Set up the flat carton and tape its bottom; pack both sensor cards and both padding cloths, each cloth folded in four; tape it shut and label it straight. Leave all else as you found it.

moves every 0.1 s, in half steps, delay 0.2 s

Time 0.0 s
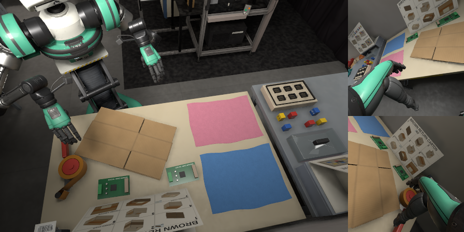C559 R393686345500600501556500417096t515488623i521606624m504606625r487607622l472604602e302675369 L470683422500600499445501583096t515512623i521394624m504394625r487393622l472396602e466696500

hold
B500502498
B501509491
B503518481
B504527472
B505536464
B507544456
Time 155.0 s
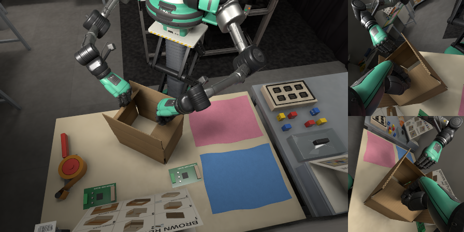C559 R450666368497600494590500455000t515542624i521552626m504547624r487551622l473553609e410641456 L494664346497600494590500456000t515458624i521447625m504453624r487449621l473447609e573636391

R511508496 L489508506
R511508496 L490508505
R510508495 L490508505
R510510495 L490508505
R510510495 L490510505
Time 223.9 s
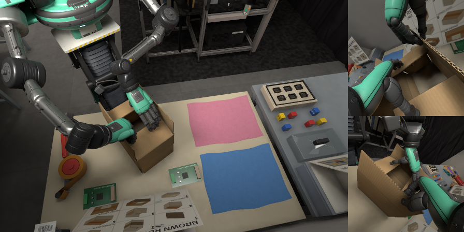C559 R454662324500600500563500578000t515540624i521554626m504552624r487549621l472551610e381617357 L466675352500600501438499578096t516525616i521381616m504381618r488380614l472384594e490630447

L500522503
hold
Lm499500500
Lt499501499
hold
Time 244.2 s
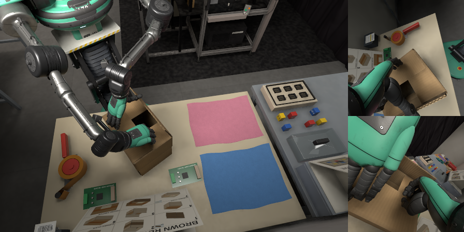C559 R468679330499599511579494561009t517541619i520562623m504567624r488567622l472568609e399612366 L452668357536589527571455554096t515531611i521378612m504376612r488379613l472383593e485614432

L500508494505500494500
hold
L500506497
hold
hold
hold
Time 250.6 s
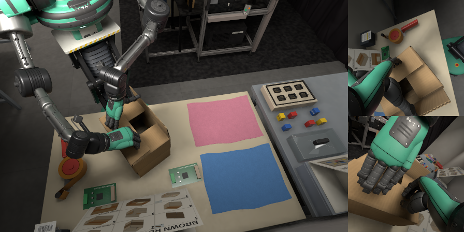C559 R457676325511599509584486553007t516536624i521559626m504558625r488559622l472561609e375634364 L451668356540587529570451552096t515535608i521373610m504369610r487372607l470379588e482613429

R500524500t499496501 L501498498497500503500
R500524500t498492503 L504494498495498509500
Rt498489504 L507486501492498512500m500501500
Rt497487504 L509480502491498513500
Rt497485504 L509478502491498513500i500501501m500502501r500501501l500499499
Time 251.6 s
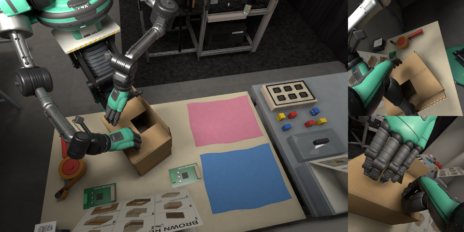C559 R457677325512599508584486553002t516541622i521559625m504558625r488559622l472561609e376634364 L452662357525595519575468558096t515532610i521375611m504373611r487375610l471380590e490615436

Rt496480504 L515480505491500511500t500496503i500506504m500506504r500506504
Rt495480504 L515484505491500511500t500494504i500505504m500505504r500506504l500504504
L516488506492500512500t500493504i500506504m500506504r500506504l500506505
Rt495482503 L516494506492500512500t500492505i500510506m500509506r500510506l500510507
L516500506491500513500t500493504i500507504m500512507r500506504l500505504
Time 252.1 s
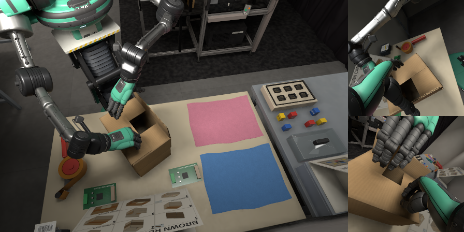C559 R457677325512599508584486553008t516535624i521559625m504558625r488559622l472561609e376634364 L455656359516598511577481560096t515524616i521383617m504381618r488383616l472386595e495616443

L518504507491500513500t500494504i500509505m500512505r500509503l500507504
L522504508491500513500t500494503i500511504m500512502r500511501l500507504
Rt495486501 L521504510492500512500t500492503i500512503m500511500r500512501l500509505
Rt495487501 L518508507495500509500t500488502i500510501m500512500r500511500l500505503
Rt495488501 L513512503498500506500t500489501i501509500m500512500r500512500l500503502
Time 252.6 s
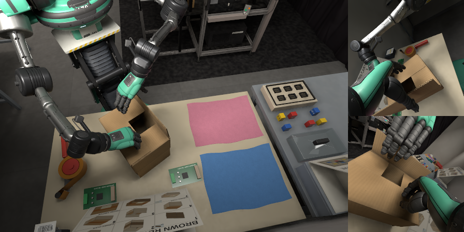C559 R457676325511599508584486553011t515532625i521559625m504558625r488559622l472561609e376634364 L459656362504600502579495561096t515514623i521398625m504399625r488399621l472398603e500620451

L510516501i501511499m500506500r500506500l500502501
Rt495489502 L507514498499500502500t500492500i500509500m500505500r500505500l500505502
Rt495489502 L505512497m500504500r500504500l500509503
Rt495490502 L505508497t500494500i500502500
Rt495490501 Lt500495500i500501500l500506502
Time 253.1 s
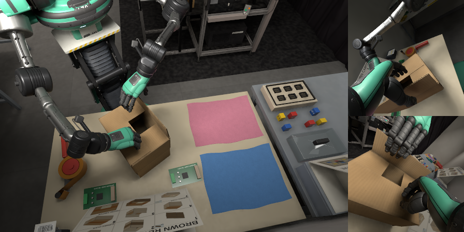C559 R457677325511599508584486553010t515533625i521559625m504558625r488559622l472561609e376634364 L461659364500600499579500561071t515499624i521414625m504412625r488411621l472405607e501623456

Lt500499500
R497530497 Lt500493500i500504500m500502500
Rt495490501 Lt500497500i500501500m500501500
Lt500498500i500499500
Li500498500
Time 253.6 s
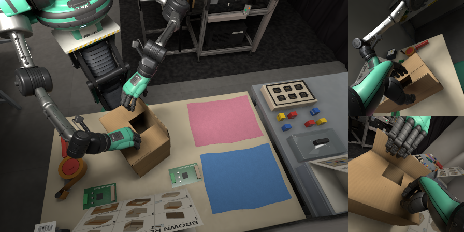C559 R457677325511599508584487553009t515535624i521559625m504558625r488559622l472561609e376634364 L461659364500600499579500561060t515491624i521417625m504415625r488414621l472413610e502623456

Rt495489502
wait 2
Rt495490503 L502502494
L504504493
hold
Rt495488502
hold
Rt495487502
L502502494502500501500
Rt495486502 L498502490
L493500486
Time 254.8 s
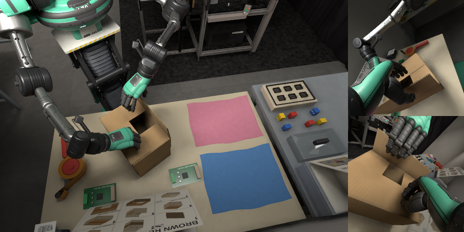C559 R457677325511599508584486553006t515537624i521559625m504558625r488559622l472561609e376634364 L461659364500600499579500561061t515491624i521416625m504416625r488414621l472413610e501623456

R498526499 L490502484
Rt495486502 L487504481502500501500
R497524497 L485506481
L485508481
L485510481e493496486
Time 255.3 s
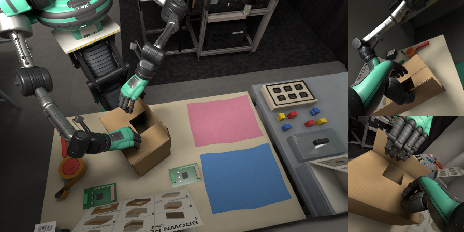C559 R457677326511599508584486553008t515536624i521559625m504558625r488559622l472561609e376634364 L459659362500600500579500561061t515492624i521416625m504416625r488414621l472413610e500623453

L486512483t500497500
Rt496491502 L486514483
L488518484t500495500
Rt497495501 L486520485t500493500
Rt497498500 L486522485t500492501
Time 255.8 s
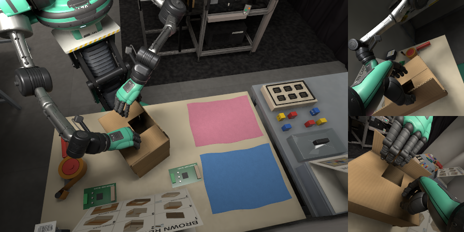C559 R457677325511599508584487553013t514530625i521559625m504558625r488559622l472561609e376634364 L455661358500600501579500562065t515495624i521416625m504416625r488414621l472413610e498623450

R501526498t498501500 L489524485
Rt498504499 L491524486t501490501
Rt499506499 L491524486t501488500
R503524500t499509498 L491526486t501486500
Rt499510498 L491530486t501486500
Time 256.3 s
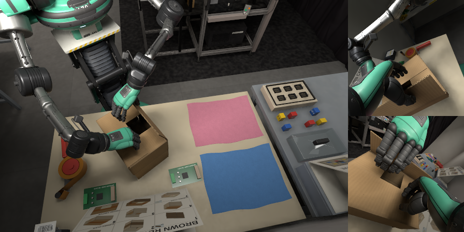C559 R456676325510599507584487553018t513525626i521559625m504558625r488559622l472561609e376634364 L452665356500600501579499562067t514497624i521416625m504416625r488414621l472413610e495624447

R503522500503500497500t499511498 L491532489t501487500
Rt499510498 L492530491t501487500
Rt499509498 L492530491
R503518503 L492528491t501488500
L494528492t501487500
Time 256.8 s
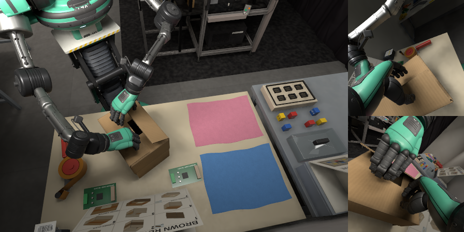C559 R456677325511599507584487552010t515534624i521559625m504558625r488559622l472561609e375634364 L449670354500600501579499562062t515493624i521416625m504416625r488414621l472413610e493626446

R504514501 L494526492
Rt499502500 L495524493t501487500
Rt499501500 L495520496
Rt499499501 L500516497
R502510501t499497501 Lt501494499
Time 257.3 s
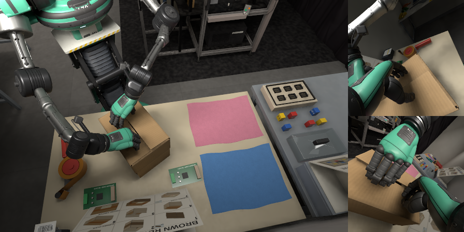C559 R456677325511599508584486553004t515540623i521559625m504558625r488559622l472561609e375635364 L448675353500600501579499562058t515488625i521416625m504416625r488414621l472413610e491628445

Rt499495502 Lt501497499
Rt499495502 Lt501499500m499499501
Rt500494502 L501508498t500501500
Rt500493502 Lt500502500
Rt500492502 Lt500503500
Rt500491502 Lt500504500m500497500
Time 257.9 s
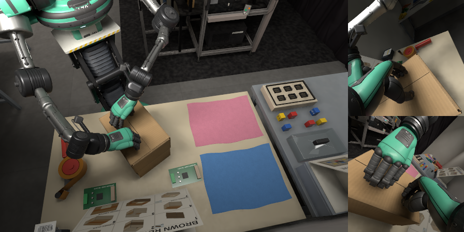C559 R457677325512599508584486553003t515540624i521559625m504558625r488559622l472561609e375635364 L447676352499600500579500561053t515484624i521416625m504417625r488414621l472413610e490629445

Rt500490502 Lt500503500i500502500m500499500r500503500l500501500
Rt500490502 L503512500t500503501
Rt500489502 L504514501t500504501m500500501
Rt500489502 L504516501t500504501m500500501l500501500
Rt500488502 L504518501t500505500m500500501
hold
Rt500488503 L506520502t500506500
Rt500488503
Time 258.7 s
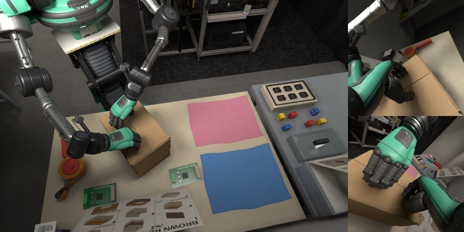C559 R457677325512599508584486553006t515537623i521559625m504558625r488559622l472561609e375635364 L447676352499600500579501561054t515487624i521418625m504418625r488417621l473415610e490629445

Lt500506500
Rt501487503
Lt500507500
Rt501485503i500501500m500502500r500501500l500501500
R494500495t501484503i500502500r500502500l500502500 Lt500508500
R491482492i500501500l500501500
R486472488500500503500t501484502i500504500m500503501r500504500l500504500
R482468484500502503500t500502500i500501500m500500501r500501500l500501500 L506520502
R470478479499502504500t499505498i500505500m500505500r500504500l500505500 Li500497501m500497502
R456490475498504506500t499510498i500501500m500501500r500501500l500501500 Lm500496502
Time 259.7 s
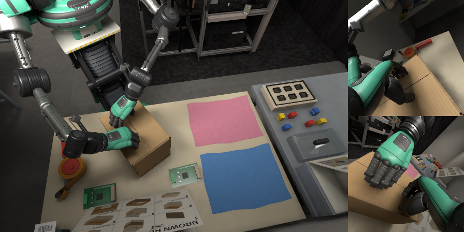C559 R455674324511599508584486553024t516522626i521560625m504561625r488561622l472563609e374634363 L447676352499600500579501561056t515490624i521419625m504419625r488417621l473415610e490629445

R446496471496504507500t499502499i500505500m500505500r500505500l500505500
R435498468496504507500t500502499i500501500m500501500r500501500l501500500 Li500496500m500496501
R428500467496504507500t500496500i500505500m500505500r500505500l500505500 Lt499502501m500496501
R423500467496504507500t500499500i500501500m500501500r500501500l500501500 Lm500495501
R421500469498504506500t500495500i500505500m500505500r500505500l500505500 Lt499501501i500496500
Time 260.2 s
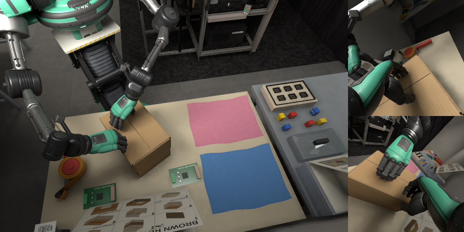C559 R443670318506600505586492550022t515528625i521566625m504565626r487566622l472568609e366634361 L447676352498600499579502561058t515492624i521419626m504419625r488417621l473415610e490629445

R424502471498504506500t500499500i500501500m500501500r500501500l500501500 Li500499500m500497501
R429502475496504507500t500495500i500505500m500505500r500505500l500505500 Lt500492499i500505500m500501500
R435500480t500499500i500501500m500501500r500501500l500500499 L504520501t500484498i500509499m500503499
R438504492499502504500t500496500i500504500m500504500r500504500l500504500 Lt501479497i499511499m500504499
R439506503500502503500t500501500i500499500m500500499r500499500l500499500
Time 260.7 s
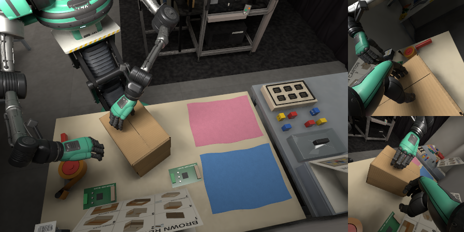C559 R423670311501600501588499547030t515524625i521570625m504569626r487570622l472572609e353635360 L447676352499600500579501562058t515491625i521417626m504419625r488417621l473415610e490629445

R436512516500502503500t500496500i500503500m500504500r500503500l500504500 Lt500490499i500506500m500501500
R435514526500502500500t501500500i500499500m500499500r500499500l501500500 Lt500502501i500500501m500498501
R436518534500502500500t500496500i500504500m500504500r500504500l500504500 Lt499507501i500497501m500497501
R435522541502502501500t500500499i499500500m500499500r500500499l500499500 Lt499509501i500496500
R437526546502502501500t500496500i500504500m500504500r500504500l500503500 L507518504t499510501m500497500
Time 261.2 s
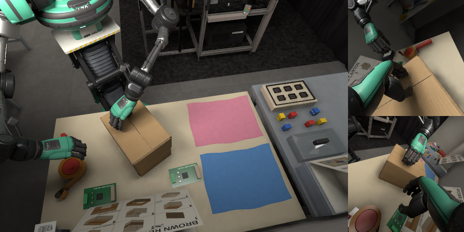C559 R406672314499600500589501545037t515521625i521573626m504573625r487573622l472575609e339638365 L447676352498600500579502561035t516473623i521425625m504422624r488417621l473415610e490629445

R437530548502502501500t500499500i499500500m501500500r501500500l500501500 Lt499509501i500495500
R440532548502502501500t500496500i500503500m500504500r500504500l500504500 Lt499509501
R441534547502502501500t501500500i500500499m500501500r500501500l500501500 L506518502m500497501
R446536543t500497500i500503500m500503500r500503500l500503500 Lt499509501
R449538538500502500500t500499500i500501500m499500500r499500500l500501500 Li500495501
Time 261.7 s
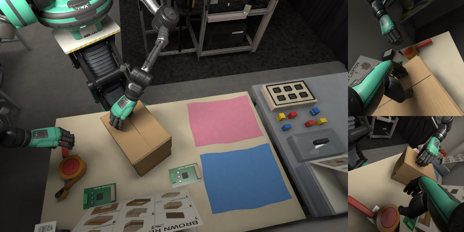C559 R389678326499600500590501543042t515518624i521575626m504575625r488576622l472578609e320641377 L447676352498600500579502561041t516478623i521423624m504421624r488417621l473415610e490629445

R455540530t500497500i500503500m500502500r500502500l500503500
R460542521502502501500i500502500m500502500r500502500
R465546512502502501500 Lt500507501
R470554503
R476558500
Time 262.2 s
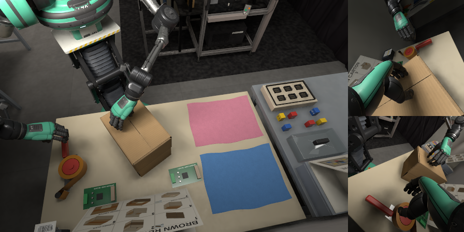C559 R376688336499600500591501542048t515515624i521578625m504578625r487579622l472582609e309642389 L447676352498600500579501562045t515481624i521423625m504420624r488417621l473415610e490629445

R482558500
R487550499
R491538498
R495522496
R498510499
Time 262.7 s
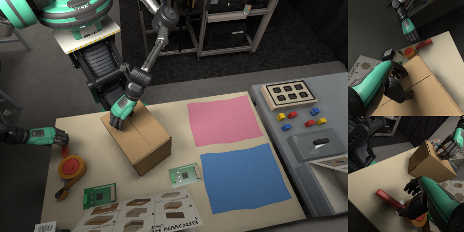C559 R370702337499600500591501541050t515514624i521579625m504579625r488580622l472582609e308644393 L447676352499600500579501561045t515481624i521423625m504420624r488417621l473415610e490629445

hold
hold
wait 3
R501502496
R502502494
hold
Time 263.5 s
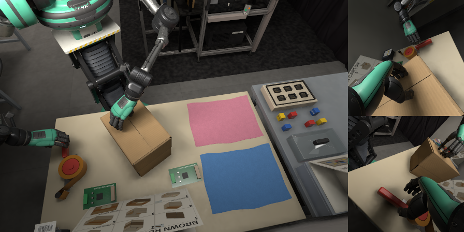C559 R369705337499600500591501541050t515514624i521579625m504579625r488580622l472582609e309645394 L447676352499600500579501561045t516482624i521423625m504420625r488417621l473415610e490629445

R501500498
hold
R501502498
R503508497
R504518498t500501500m500499500l500499500
R504526498501500498500
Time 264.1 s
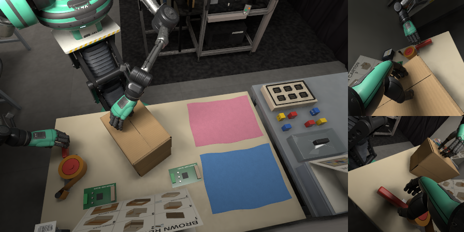C559 R369705336499600500591501541050t515514624i521579625m504579625r488580622l472582609e309645393 L447676352499600500579501561045t516482624i521423625m504420625r488417621l473415610e490629445

R505532497t500502500i500499500r500499500
R504534495t500501500
R503536497t500502500i500497500m500498500r500497500l500498500
R501534498t500506500
R500534500t500502500m500497500
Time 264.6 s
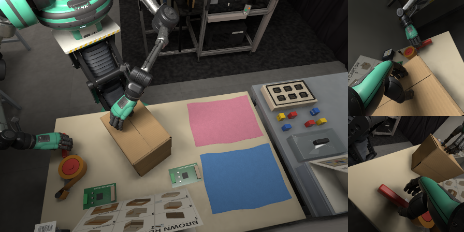C559 R370713336500600501591500541047t515516624i521578625m504578625r488579622l472581609e312647393 L447676352499600500579501561045t516482624i521423625m504420625r488417621l473415610e490629445

R501530498t500504500i500498500r500498500l500498500
R501526498t500509498i500494499m500496499r500498500l500497500
R501522498t500502500i500498500m500499500
R501514498t500498500
R500508497
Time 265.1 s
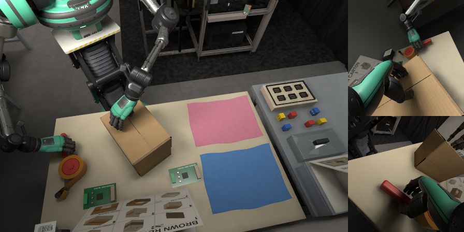C559 R370720336500600501591500541034t515524624i521573625m504574625r488575622l472577609e315649393 L447676352499600500579501561045t516482624i521423625m504420625r488417621l473415610e490629445

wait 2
Rm500499500
Rt500504500i500495500m500495500r500495500l500495500
R501500498
Ri500495500m500495500r500495500l500495500
Rt500503500i500495500m500495500r500495500l501495500
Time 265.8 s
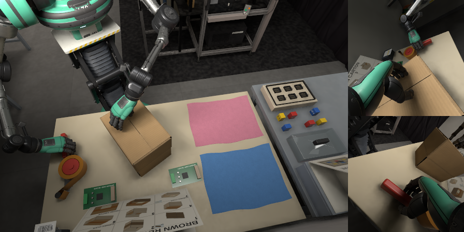C559 R370722336500600500591500541037t515521624i521573625m504573625r488574622l472575609e315649393 L447676352499600500579501561045t516482624i521423625m504420625r488417621l473415610e490629445

Rt500503500i500495500m500495500r500495500l501495500
Rt500503500i500495500m500495500r500495500l500495500
Rt500504500i500495500m500495500r500495500l500495500
Rt500504500i500495500m500495500r500495500l500495500
Rt500504500i500499500m500495500r500495500l500494500
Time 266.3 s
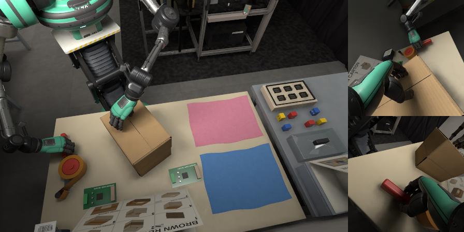C559 R370722336500600500591500541023t515526624i521564625m504565625r488565622l473567609e315649393 L447676352499600500579501561045t516482624i521423625m504420625r488417621l473415610e490629445

Rt500501500i500498500m500499500r500494500l500494500
Rt501516495i500490497m500496498r500495500
Rt503531488i499482493m500492496r500496498
Rt504539482i499478491m500490495r501493497
Ri499479491l501498499
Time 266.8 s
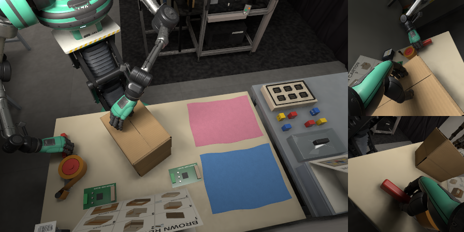C559 R370722336500600500591500541018t515528624i521561626m504561626r487559622l472558609e315649393 L447676352499600500579501561045t516482624i521423625m504420625r488417621l473415610e490629445

Rt504539481i499478490m501489495r501494498l501497499
hold
Ri499477490l500498500
Rt504538482
hold
R501496498
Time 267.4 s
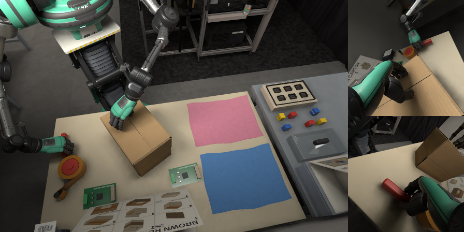C559 R370722336500600500591500541015t517530624i523561626m504560625r488558622l473557609e315649393 L447676352499600500579501561045t516482624i521423625m504420625r488417621l473415610e490629445

R501488498
R501478498
R501470498i489478490m500492497l499498499
R503466500
R503462500t501540481i490477489l502497499
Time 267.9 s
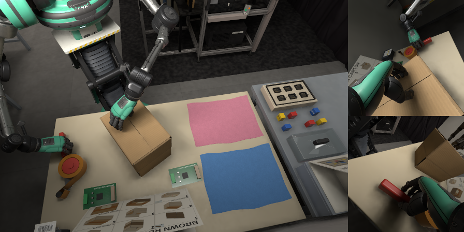C559 R370720336499600500591500541015t518528624i530559625m504559625r488558622l473557609e314649393 L447676352499600500579501561045t516482624i521423625m504420625r488417621l473415610e490629445

R503462500500500497500t501541480m501490495
R506464500
R506466502t504539481i498477490r501494497l501499499
R506464502
R507468504i501478491l499501500
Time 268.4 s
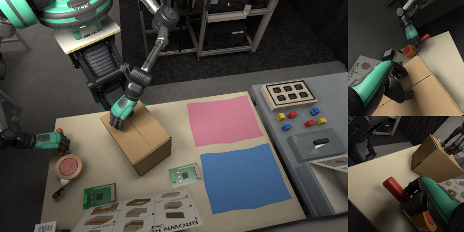C559 R371711337500600500591500541015t516530624i521561626m504559626r488558622l474555609e311646393 L447676352499600500579501561046t516482624i521423625m504420625r488417621l473415610e490629445

R507472504
R507476501t502538482r500496499l499501501
R506482500t500537482i499475489
R503490500
R503494500t499538482r500494498l500499500
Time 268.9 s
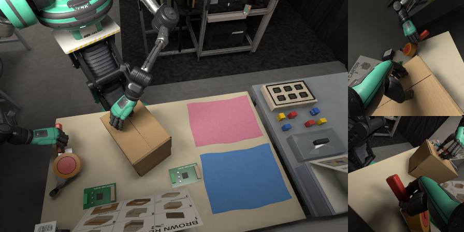C559 R372703338500600501591500541015t519530624i521562626m505560626r488558621l473556609e309645394 L447676352499600500579501561046t516482624i521423625m504420625r488417621l473415610e490629445

hold
hold
R501502498t498538482r501493497l500499500
R500508497
R501514496
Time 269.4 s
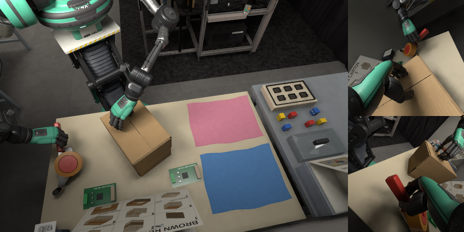C559 R373702338500600501591500541015t519530624i524561626m505560626r487558622l473555609e309644394 L447676352499600500579501561046t516482624i521423625m504420625r488417621l473415610e490629445

R500522494
R500530494
R498534493
R498534493500498500500t497538482i496475488
R498534496
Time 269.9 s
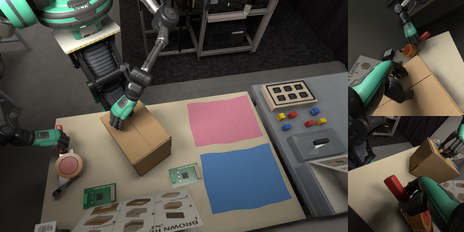C559 R372707337500600500591500541015t519530624i524561626m505560625r488558622l473555609e310646393 L447676352499600500579501561046t516482624i521423625m504420625r488417621l473415610e490629445

R497534497
R497534497i502477490
R495532496
R495528496
R497526497
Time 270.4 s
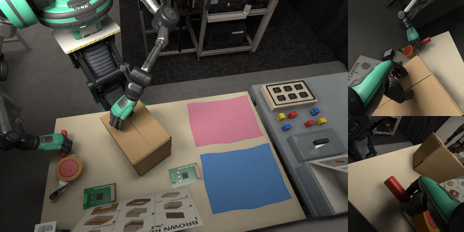C559 R371716337500600500591500542015t516530624i515561625m504560625r488557621l473555609e313648393 L447676352499600500579501561046t516482624i521423625m504420625r488417621l473415610e490629445

R498520499
R498516499
Rr501497499
hold
hold
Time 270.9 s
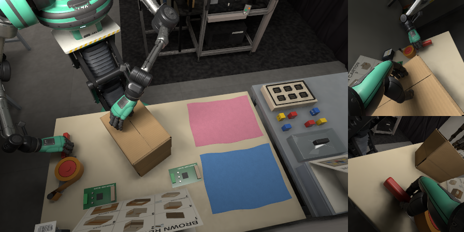C559 R370721337501600500591499542015t516530624i515561625m504559624r488556621l473555609e315649393 L447676352499600500579501561046t516482624i521423625m504420625r488417621l473415610e490629445

R501500498500500500500
Rt499538482i504477490r500498499
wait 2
Rt498524492i504484495m500494498r500499500
Rt500504499i501497500m500499500
Rt500499500i499501500m500501500r500501500l500501500
R501502498i498501500m500502500r500502500l500502500
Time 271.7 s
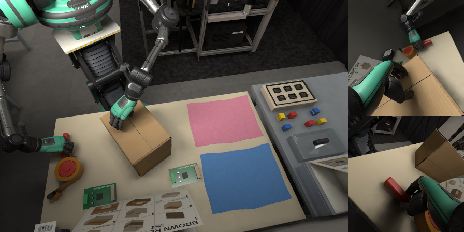C559 R370721337501600500591499542015t515529624i516561625m504559624r488556621l473555609e315649393 L447676352499600500579501561046t516482624i521423625m504420625r488417621l473415610e490629445

Rt500499499i499502499m500502500r500503500l500503500
Rt500499499i499503499m500503500r500503500l500503500
Rt499495499i500507499m500508500r500510500l501508500
Rt499489500i501512500m500513500r500514501l500518500
Ri504513501m501514501l499516501
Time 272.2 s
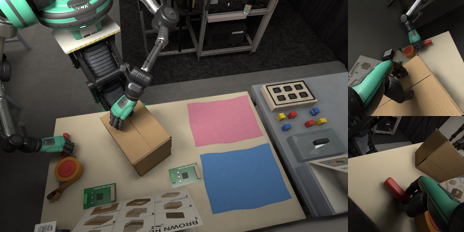C559 R370722337501600500591499542021t516526624i516563625m504562625r488559621l473558609e315649393 L447676352499600500579501561046t516482624i521423625m504420625r488417621l473415610e490629445

Rt500494501r500511500l500513500
Ri503504500l500508500
Ri502501500m500501500
hold
hold
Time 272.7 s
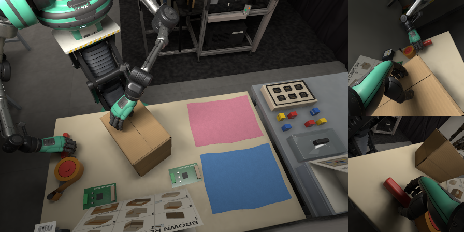C559 R370722337501600500591499542047t515516624i519578626m504577625r488576621l473578610e315649393 L447676352499600500579501561046t516482624i521423625m504420625r488417621l473415610e490629445

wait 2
R500492500502502501500m500501500r500501500
R500482500500504503500t500499500i500501500m500502500r499502500l500501500
R500470503500506503500
R499462504502508501500t500498500i500502500r500502500l500502500
R498462506502508501500m500501500
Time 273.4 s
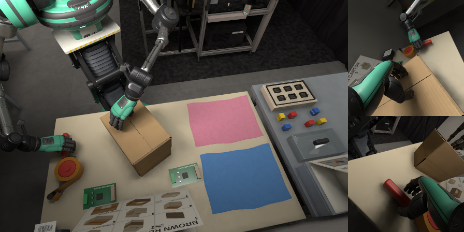C559 R370719337500600500592500540048t515515624i521578626m504579625r488579621l472581610e314649394 L447676352499600500579501561046t516482624i521423625m504420625r488417621l473415610e490629445

R499466504502508501500
R500474503500506500500
R502482501
R501492498500502500500
hold
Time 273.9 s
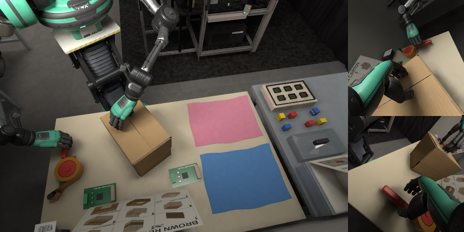C559 R370710338499600500594501534051t515514624i521580626m504580625r488580621l472582610e309646396 L447676352499600500579501561046t516482624i521423625m504420625r488417621l473415610e490629445

hold
R501500498
Ri500501500
Rt516506501i501510500m500505501r500501501
Rt542529493i502529495m500518502r499510501l499504499
Rt553552477i504548483m500544497r498531498l496513496
Rt536567460i505549474m500557484r496550487l491529486
